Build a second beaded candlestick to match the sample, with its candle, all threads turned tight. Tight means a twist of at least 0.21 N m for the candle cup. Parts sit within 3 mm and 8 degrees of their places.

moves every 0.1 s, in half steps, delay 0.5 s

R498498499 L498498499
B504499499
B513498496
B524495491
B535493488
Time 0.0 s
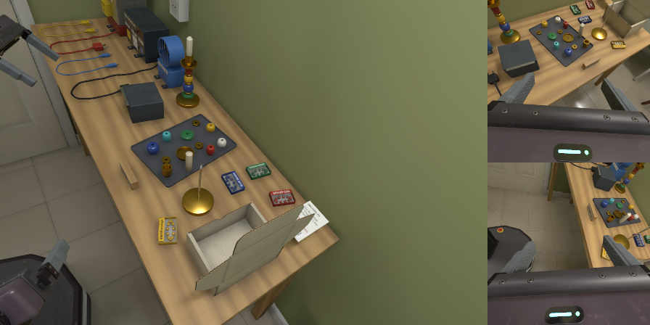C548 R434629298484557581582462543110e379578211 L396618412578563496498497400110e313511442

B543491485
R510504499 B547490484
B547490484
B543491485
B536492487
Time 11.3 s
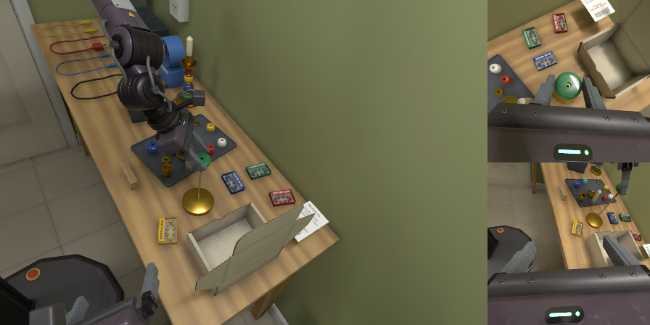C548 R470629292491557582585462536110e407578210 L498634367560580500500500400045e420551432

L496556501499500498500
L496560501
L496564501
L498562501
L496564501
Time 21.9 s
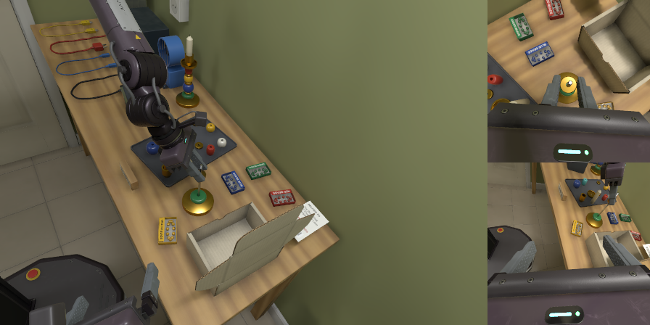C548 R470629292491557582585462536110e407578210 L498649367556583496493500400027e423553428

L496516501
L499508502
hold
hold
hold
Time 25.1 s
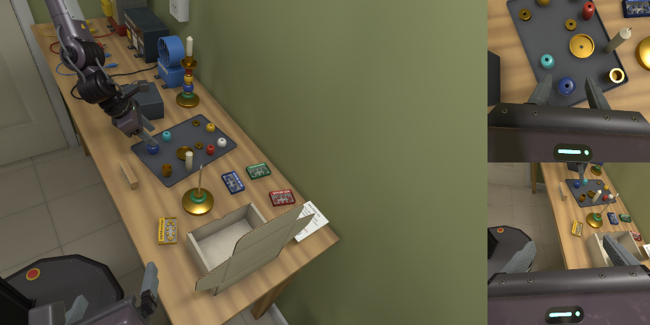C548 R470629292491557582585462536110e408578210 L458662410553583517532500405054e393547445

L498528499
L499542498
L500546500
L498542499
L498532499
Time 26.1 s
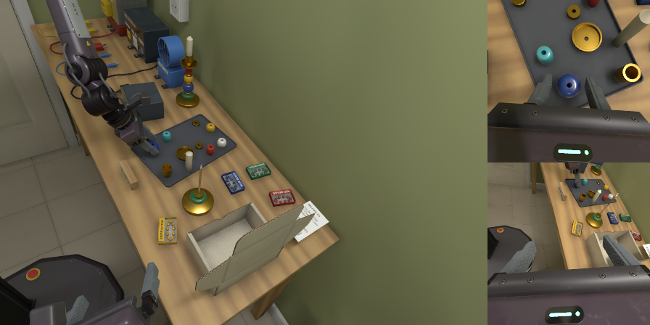C548 R470629292491557582585462536110e408578210 L459673410552583517532500405054e397554442

hold
hold
hold
hold
L499498498500498500482
hold
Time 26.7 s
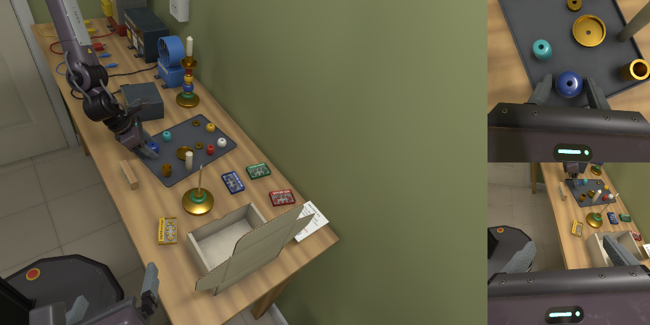C548 R470629292491557582585462536110e408578210 L458676410552583517532500405054e399556441

L498498499500500500500
L498498501
hold
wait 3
L498490501
L498476499
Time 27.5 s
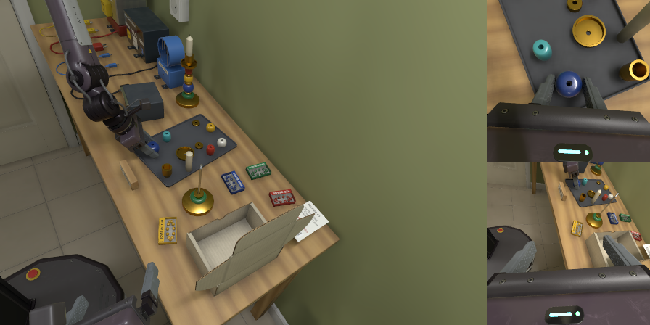C548 R470629292491557582585462536110e408578210 L458676410552584518532500405041e399556441

L502456493500502500500
L508434485500504500500
L521424471500506500500e493466514
L535428451500510500500e510476506
L545436436500514500500e524486498
L550438431500516500500e533490493
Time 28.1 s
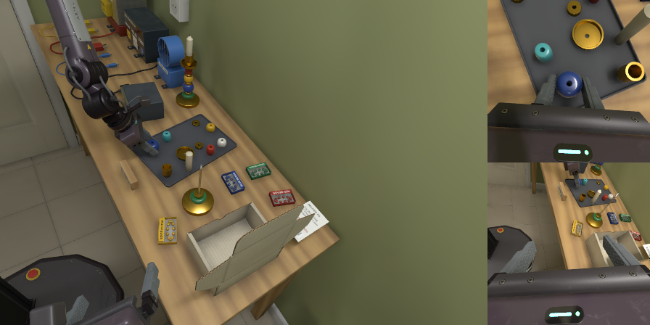C548 R470629292491557582585462536110e408578210 L459673409552584518532500405041e398555441

L550438431500516500500
L548438431500516500500
L546438434500516500500
L548438433500516500500
L548444431500516500500
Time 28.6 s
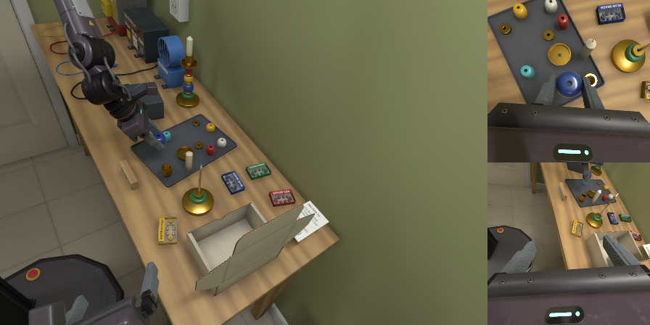C548 R470629292491557582585462536110e408578210 L467654398553584513523500403041e398547444

L548454431500514500500
L540468442500510500500
L528480459500506500500
L515492477499504498500
L504496493
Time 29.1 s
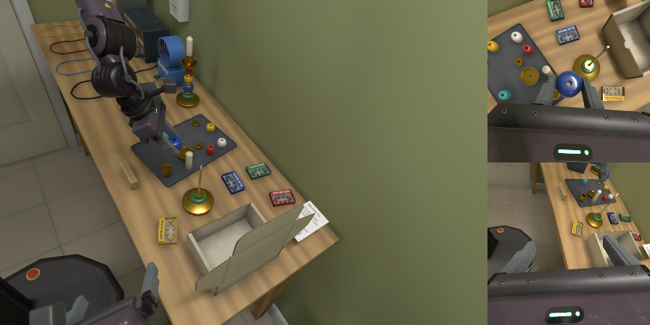C548 R470629292491557582585462536110e407578210 L481637379555584504508500400041e408546440

hold
hold
hold
L498500501
hold
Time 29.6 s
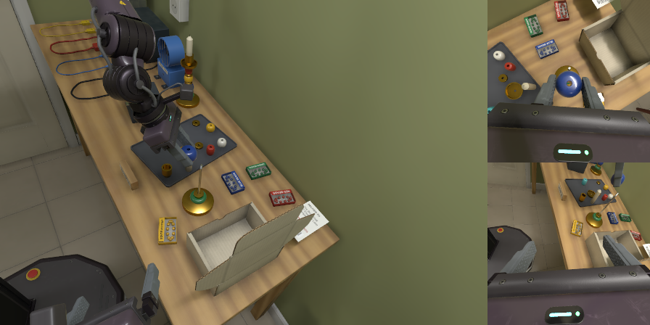C548 R470629291491557582585462536110e407578210 L490632367555583500500500400041e420547434

hold
L496500501
hold
hold
hold
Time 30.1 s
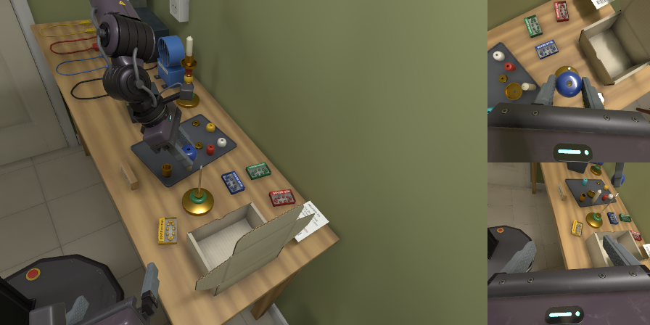C548 R470629292491557582585462536110e407578210 L490632367555583500500500400041e420547433

L509500502e512492492
L519500501e518492489
L527500499e515502488
L531502500
L523502502
L515500502500500500500
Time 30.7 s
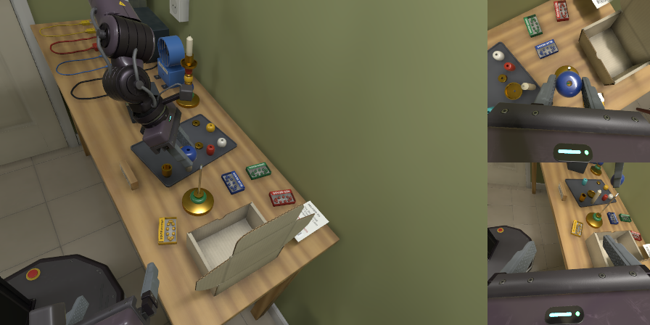C548 R470629292491557582585462536110e407578210 L490632367555583500500500400041e420547433

L506502500
L500508500
L496514501
L496516501
L496520501
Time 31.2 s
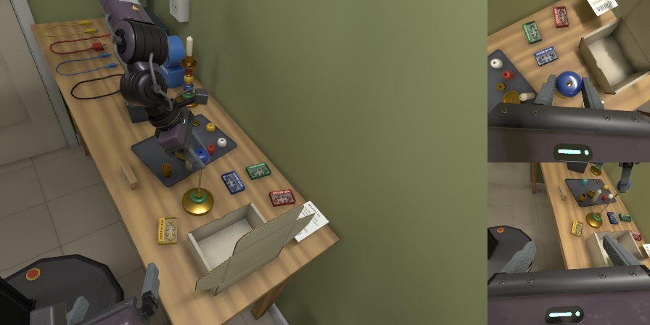C548 R470629292491557582585462536110e407578210 L497633367555583500501500400041e423547431

L496528501
L497538503
L498546501
L498558501
L496564501
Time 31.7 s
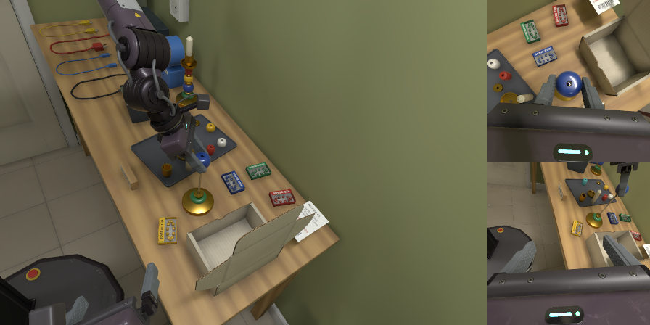C548 R470629292491557582585462536110e407578210 L498636367555583500500500400041e424548430

L496566501
L498564501
L496552501
L496538501
L498524501
